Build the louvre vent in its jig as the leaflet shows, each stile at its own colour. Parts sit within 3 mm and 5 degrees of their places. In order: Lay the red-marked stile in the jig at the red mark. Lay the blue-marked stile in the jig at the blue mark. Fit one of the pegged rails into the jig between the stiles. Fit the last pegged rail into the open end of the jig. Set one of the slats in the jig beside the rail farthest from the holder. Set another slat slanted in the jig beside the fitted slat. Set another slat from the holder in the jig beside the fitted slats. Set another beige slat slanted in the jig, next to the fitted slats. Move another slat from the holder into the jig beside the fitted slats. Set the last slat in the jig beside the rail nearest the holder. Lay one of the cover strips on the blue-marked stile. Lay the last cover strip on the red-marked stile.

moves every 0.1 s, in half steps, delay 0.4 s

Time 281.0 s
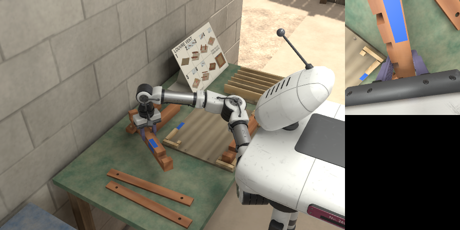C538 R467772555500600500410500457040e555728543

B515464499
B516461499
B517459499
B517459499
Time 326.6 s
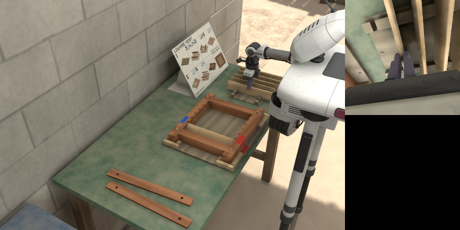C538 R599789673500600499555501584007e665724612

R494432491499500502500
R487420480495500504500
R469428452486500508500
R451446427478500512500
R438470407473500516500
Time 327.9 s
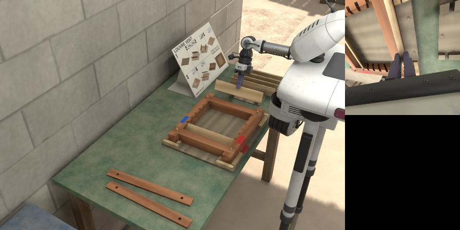C538 R576769640480593469551537578007e665719611

R436514406476500516500
R443526415481502512500
R451532427486502508500e485528517
R464534444491500506500e484520514
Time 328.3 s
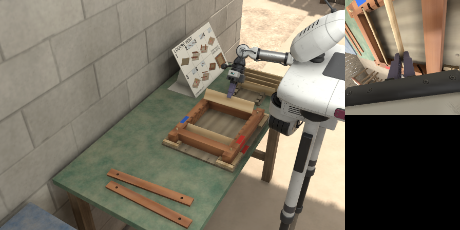C538 R562768618469581450544559568007e664727614

R476530464
R488518481
hold
hold
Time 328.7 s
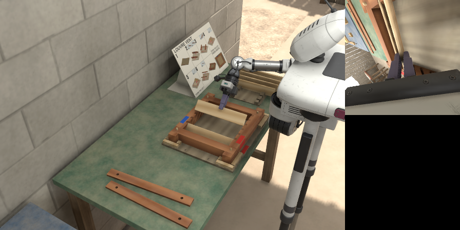C538 R550773602463572441540570560007e661734618

hold
R496506495
R494512491
R491514487
R491514487
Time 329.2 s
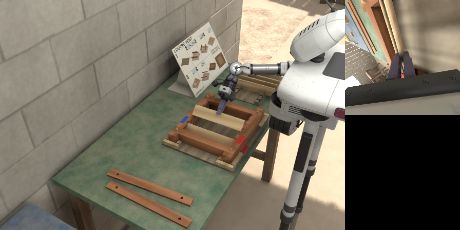C538 R548776598462571440539571559007e660736619

R492516486
R491518485
R490522482
R487526480
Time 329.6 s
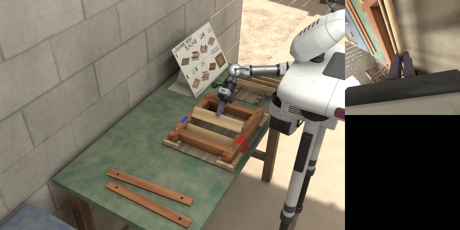C538 R547778597462571440539571559007e659736620

R485526479
R487526480
R488524481
R491520485
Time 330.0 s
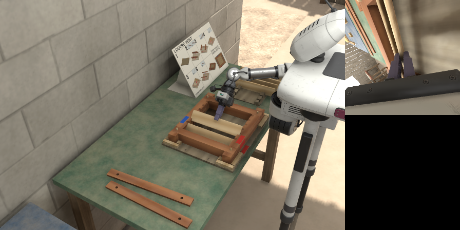C538 R545781594462571440539571559007e657737621

R496512491
R499504497
hold
hold
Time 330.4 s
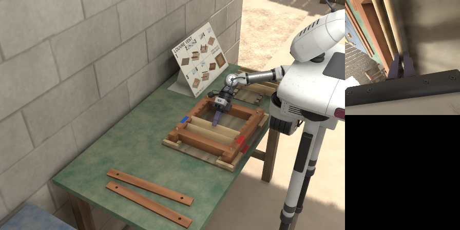C538 R542787589462571440539571559007e654739623

R500500500500500500510
hold
hold
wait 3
R505492508
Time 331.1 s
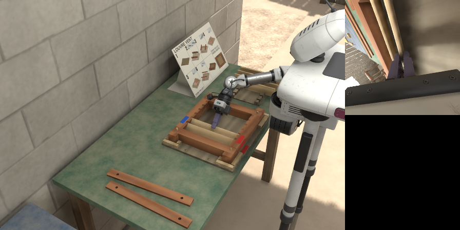C538 R541789588462571440539571559007e653739623

R512476522
R527462543503500499500
R542456564508500495500
R554460583513500491503
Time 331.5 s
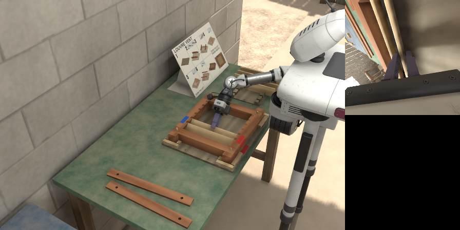C538 R541789588462571440539571559017e653739623

R563470596516500489500
R569478605520500487500
R573480609524500484500
R574480612525500483500
